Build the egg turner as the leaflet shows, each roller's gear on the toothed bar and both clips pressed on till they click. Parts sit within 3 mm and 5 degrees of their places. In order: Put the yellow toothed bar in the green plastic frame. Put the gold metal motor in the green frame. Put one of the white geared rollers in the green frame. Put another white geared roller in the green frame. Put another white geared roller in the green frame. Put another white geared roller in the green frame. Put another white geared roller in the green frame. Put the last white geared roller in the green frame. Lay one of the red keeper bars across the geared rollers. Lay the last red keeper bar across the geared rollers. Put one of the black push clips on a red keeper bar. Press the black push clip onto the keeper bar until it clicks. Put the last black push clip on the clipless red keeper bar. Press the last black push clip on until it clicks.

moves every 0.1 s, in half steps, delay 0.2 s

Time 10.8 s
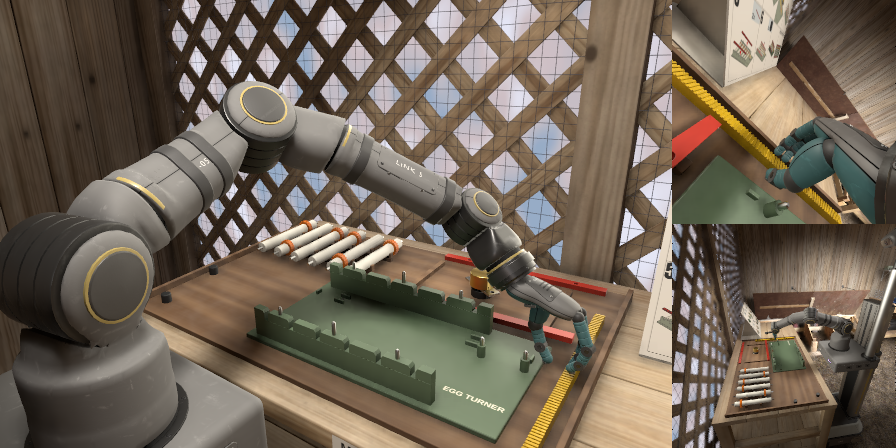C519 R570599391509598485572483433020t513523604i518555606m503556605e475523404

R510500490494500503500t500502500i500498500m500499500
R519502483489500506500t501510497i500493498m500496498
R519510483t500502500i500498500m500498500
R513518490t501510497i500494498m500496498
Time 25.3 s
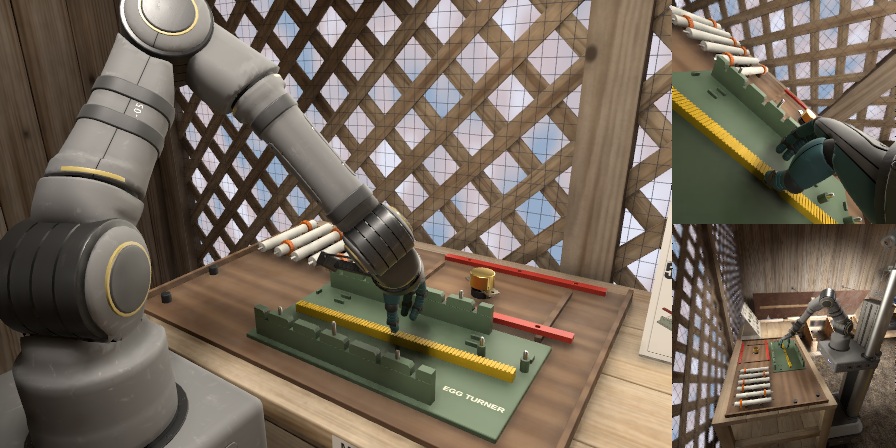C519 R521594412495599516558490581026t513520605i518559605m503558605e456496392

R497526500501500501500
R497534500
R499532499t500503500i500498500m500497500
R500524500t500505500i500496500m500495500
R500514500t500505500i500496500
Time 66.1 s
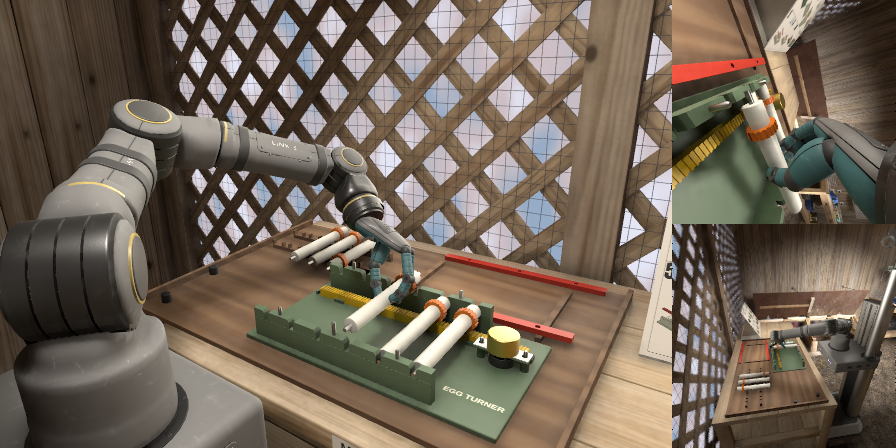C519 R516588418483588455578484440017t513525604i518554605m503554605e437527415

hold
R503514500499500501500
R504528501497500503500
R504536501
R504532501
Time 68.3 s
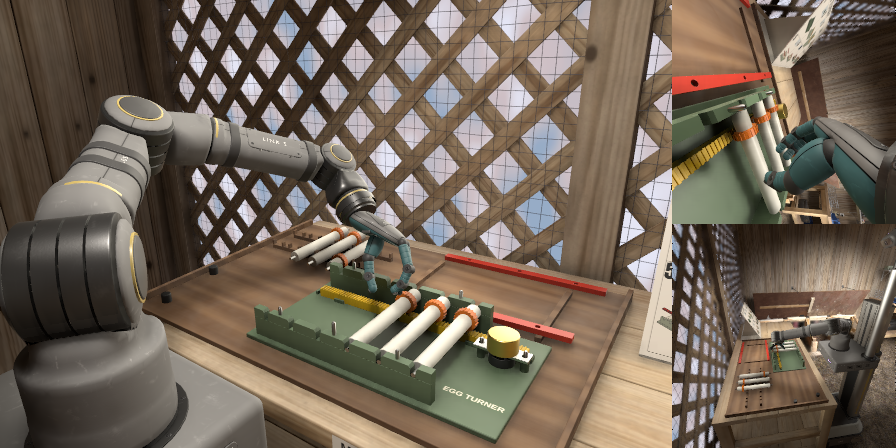C519 R515585423490587452588485454028t512519604i518560605m503560605e433525414

R469500590500410500500
R469500587500408500500
R469500587500410500500
R468502586501410501500
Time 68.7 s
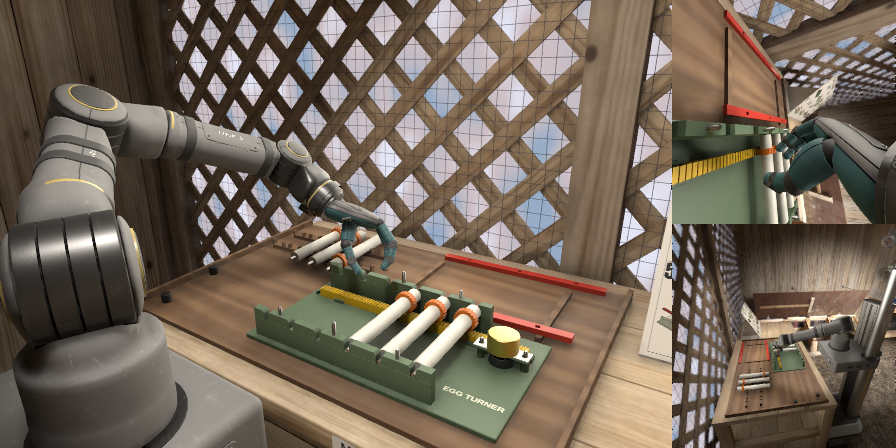C519 R511584438515587453599484503030t512518604i518561605m503561605e420521409

R471500585501410501500
R471500585503408500500
R472500584503408500500
R473502585501408501500
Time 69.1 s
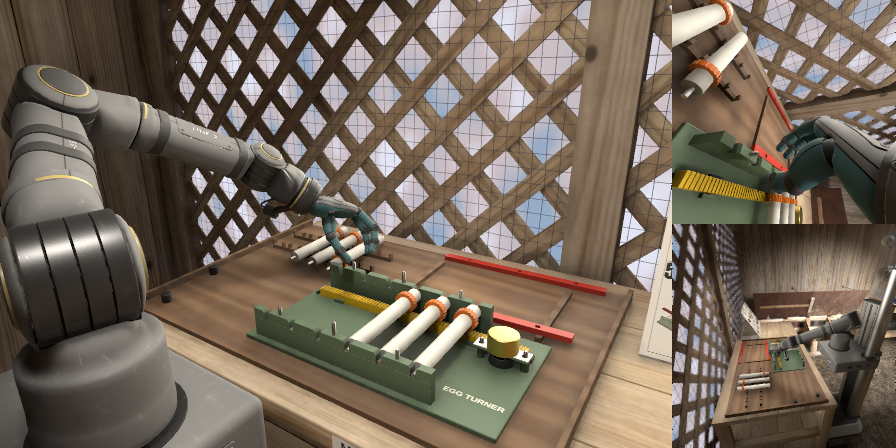C519 R506584453537587467584485553030t512518604i518561605m503561605e415514404

R475502584501410501500
R476502583501410501500
R476500583501410501500
R478498584501410501500
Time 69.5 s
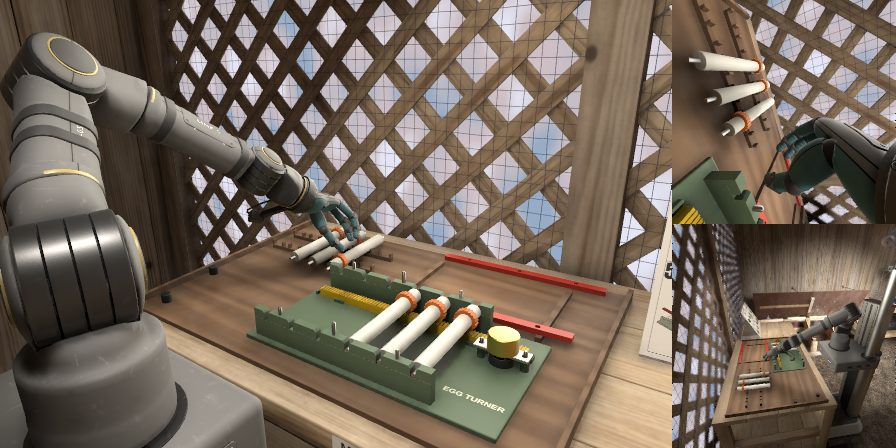C519 R501585468548587490545485588030t512518604i518561605m503561605e422506401

R480494581501414501500
R482492574503420503500e655498477
R486488570504426501500e633520486
R489490570504428501500e591538507
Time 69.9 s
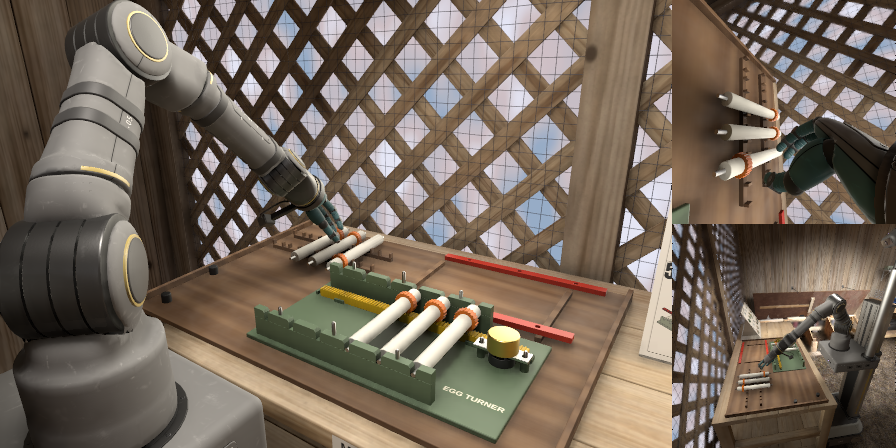C519 R496586483547587514495486599030t512518604i518561605m503561605e444499399

R490496568503428503500
R489502570500426503500
R487510571499424501500
R488530555497436500500
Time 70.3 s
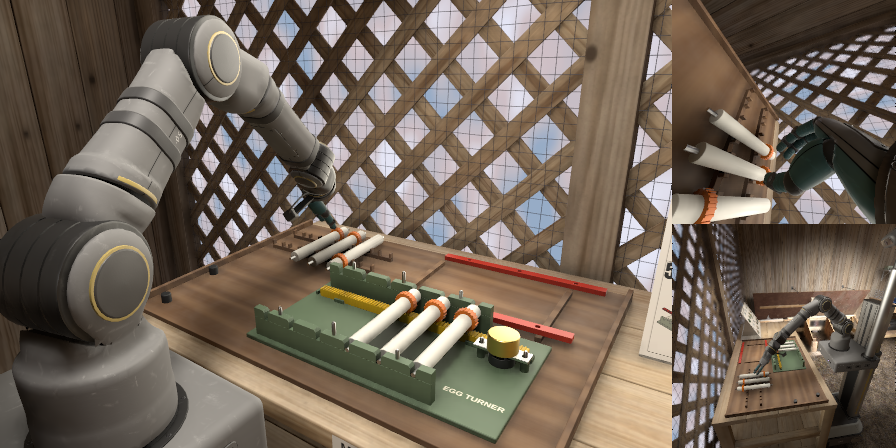C519 R493584496536586535454484587030t512518604i518561605m503561605e462504399

R492550537497454500500
R496552518500476500500
R499540507
R500522503
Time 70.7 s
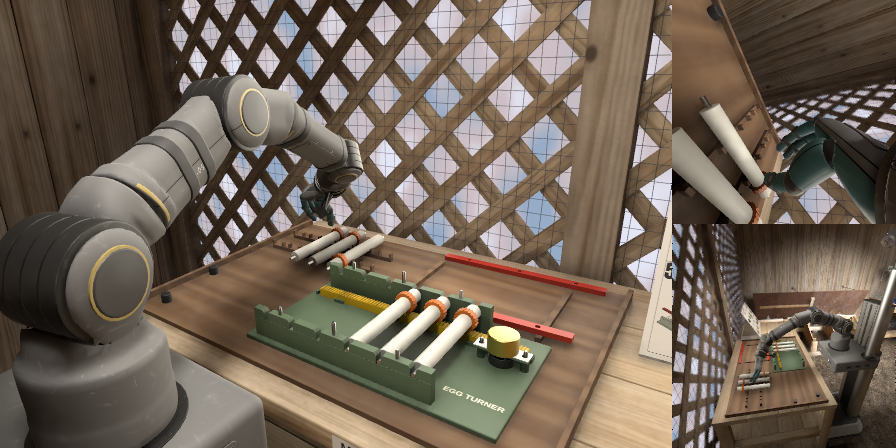C519 R490589507520587544424485564030t512518604i518561605m503561605e467521407

hold
hold
hold
R500512497
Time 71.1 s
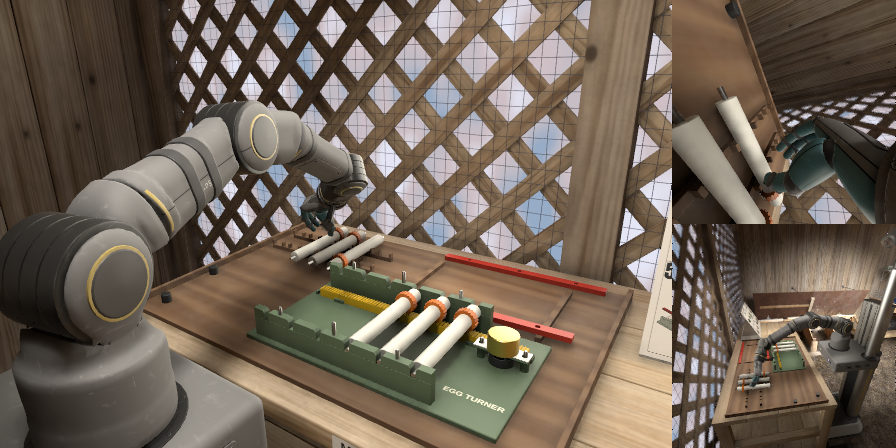C519 R490594508518587546422485560030t512518604i518561605m503561605e468527409

R500526497
R500534497
R501532499t501503500i500497500m501497500
R500524500t501505500i500495500m501495500
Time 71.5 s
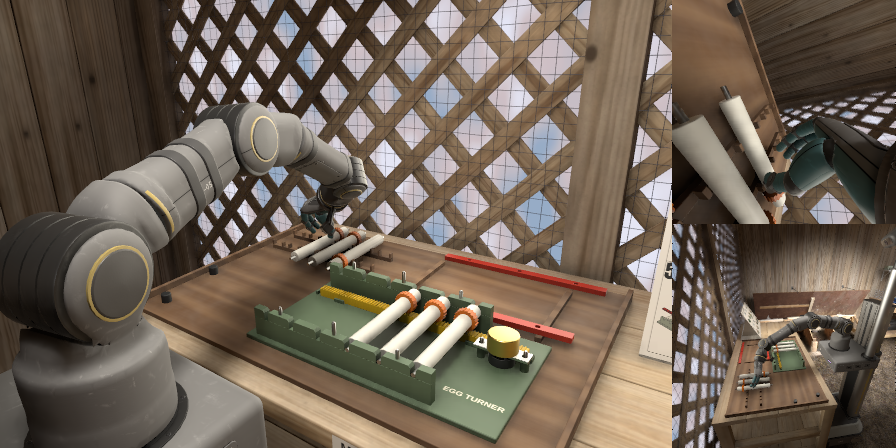C519 R489596508518587546422485560030t512518604i518561605m503561605e469527409

R500514500i500495500m500495500
R500506500t500504500i500495500m500495500
R501502499500500503500t500504500i500495500m500495500
Ri500494500m500495500
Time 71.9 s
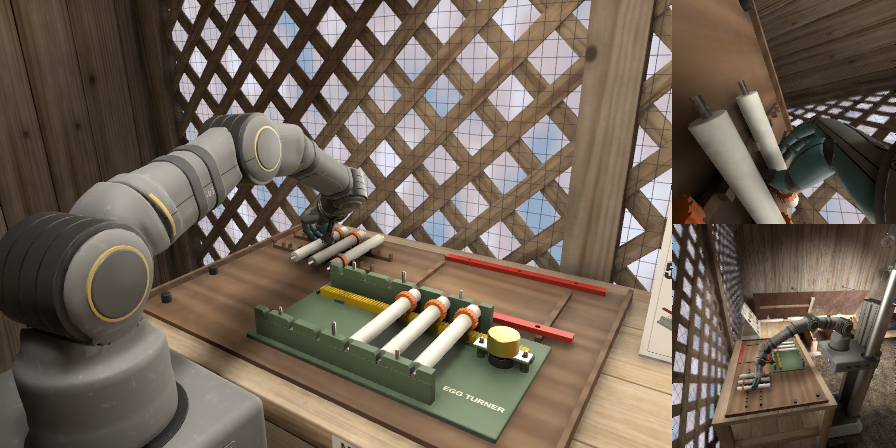C519 R489601508518587546422485560022t513522604i518557605m504557605e469530410

R501500499t500502499i500498499m500500499
Rt501507498i499496498m500499499
Rt501512496i499494497m500498498
Ri499493498m500497499
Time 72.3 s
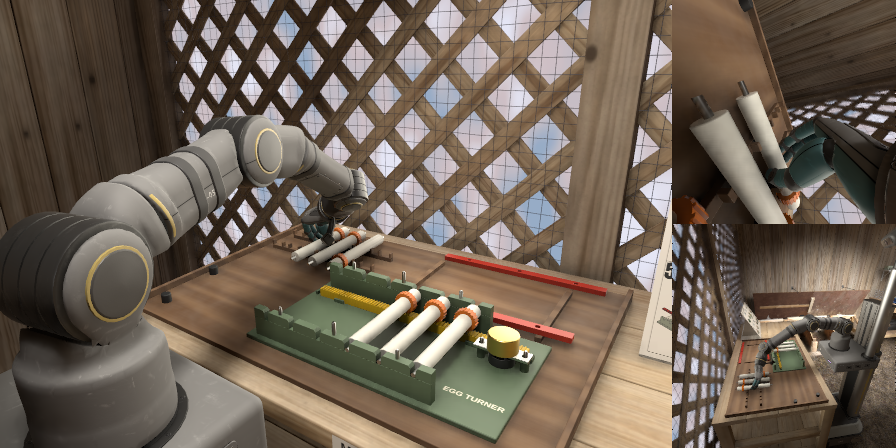C519 R489601508517587546422484560019t513523604i518554606m503554605e469531410

Rt501511497i500492498m500496499
R500488500
R501470499
R503444489
R506422467500500497500
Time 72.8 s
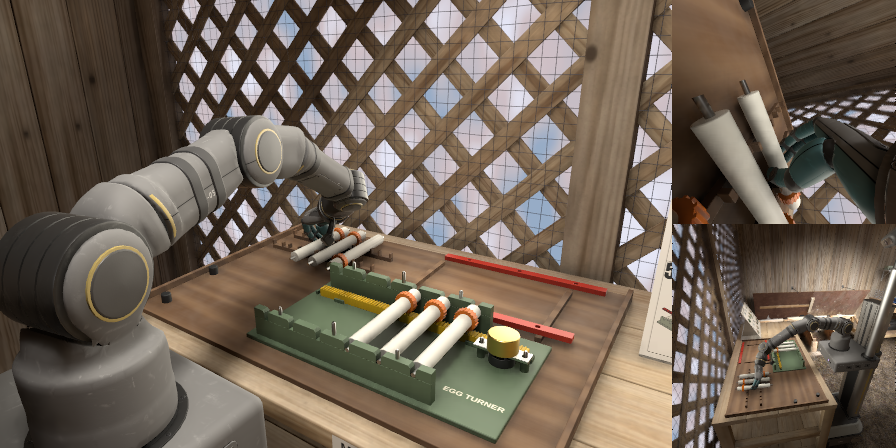C519 R489601508517587546422484560017t513525604i518554605m503554605e469531410

R514420433498500496500
R520440395497500494500
R526464367494498494500
R528478352494498494500
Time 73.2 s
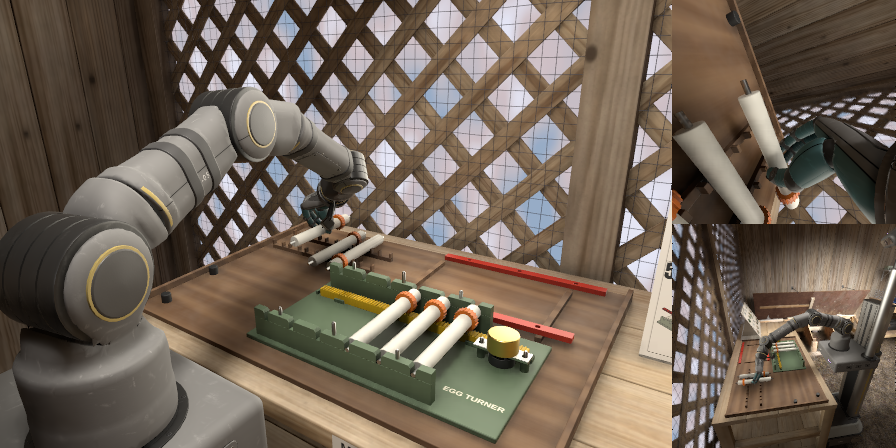C519 R490590504518587546422485560017t513524604i518554605m503554605e468520407

R528482347493500493500
R529484345493500493500
R529484345493500493500
R531484347494500494500
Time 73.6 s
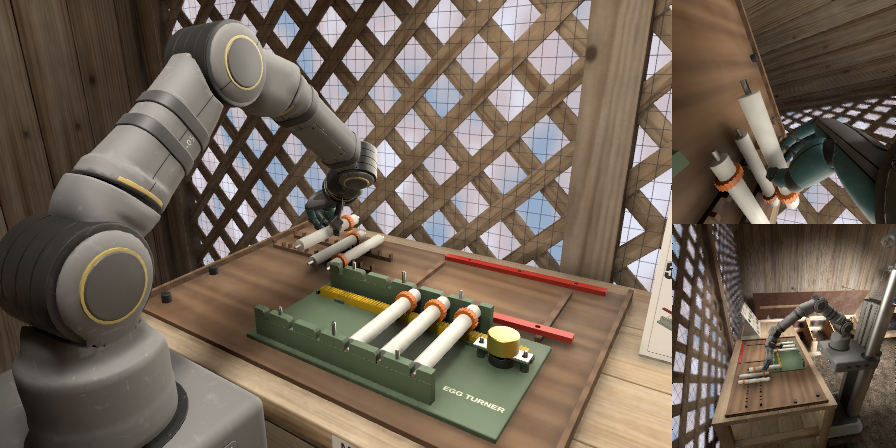C519 R495585481521587544421489560017t513524604i518554605m503554605e467502394

R531484347494500494500
R529484348494500494500
R529488351494498494500
R528494355493498493500
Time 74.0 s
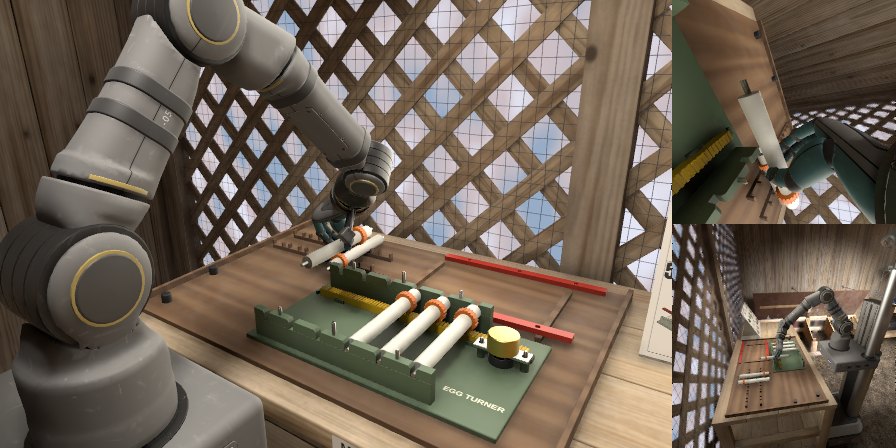C519 R500582455525588541421494561017t513524604i518554605m503554605e465492382

R526512378
R518534415
R510548452
R505544480497500500500
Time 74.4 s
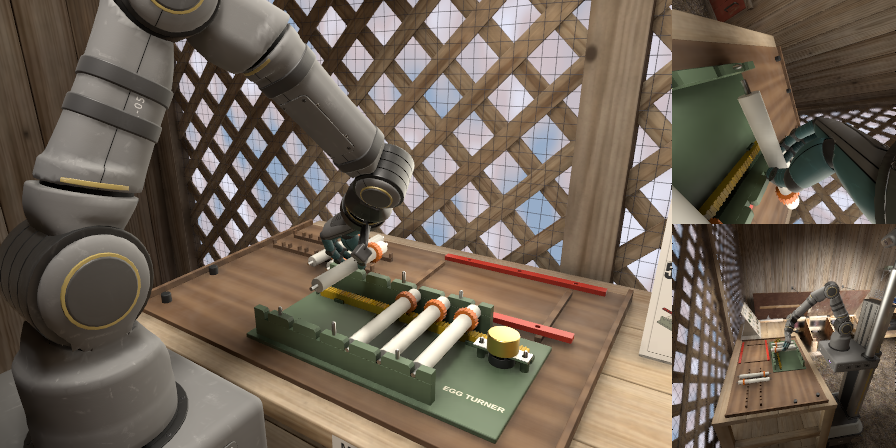C519 R504581431529588539421499561017t513524604i518554605m503554605e462486372

R503528494
R501514499
hold
hold
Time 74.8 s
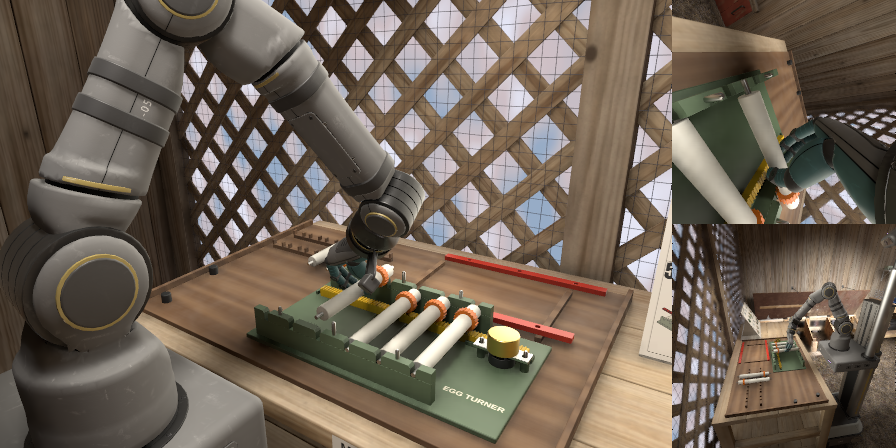C519 R506588425529588538420500561017t513524604i518554605m503554605e466488373

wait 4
R500500503
hold
hold
hold
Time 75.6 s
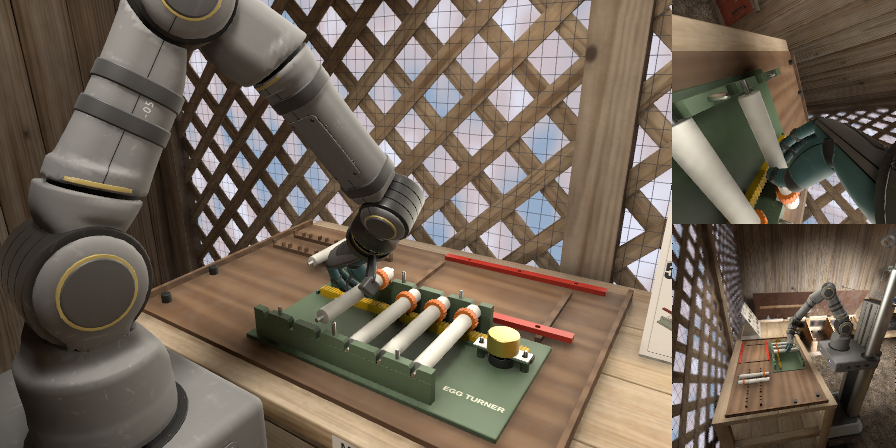C519 R506589425529588537421500561017t513524604i518554605m503554605e466488373

R501514499501500499500
R501528499503502497500
R501534499
R500532500
R500524500501500499500
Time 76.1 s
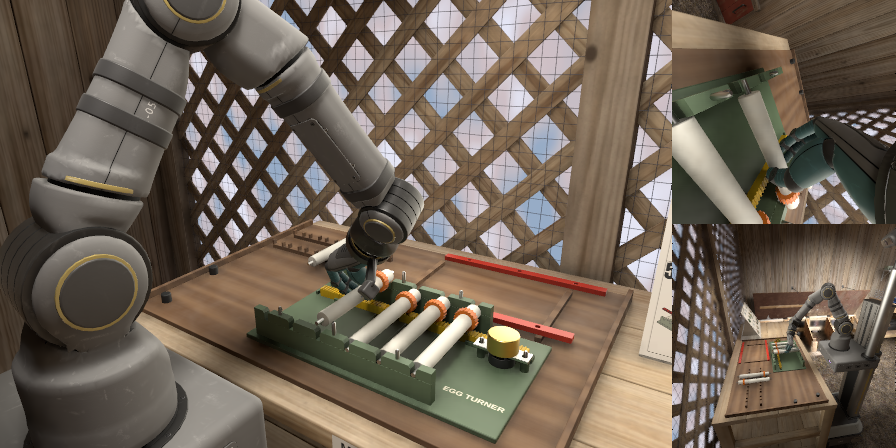C519 R506591425529588538421500561017t513524604i518554605m503554605e467489374

R500516500
hold
hold
hold
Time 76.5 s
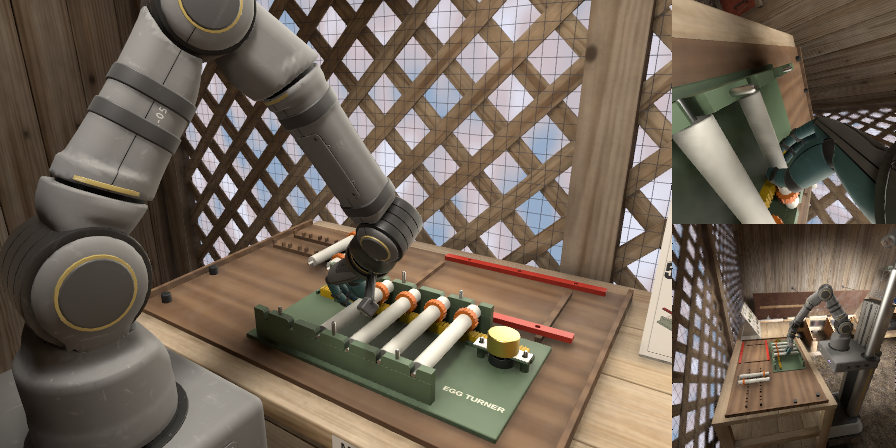C519 R506595425530587539421500561017t513524604i518554605m503554605e470491376

R501502501t501505499i500496499m500498499
Rt501500500i500499500m500499500
Rt500499500i500501500m500501500
R500496500t500499500i500502500m500502500
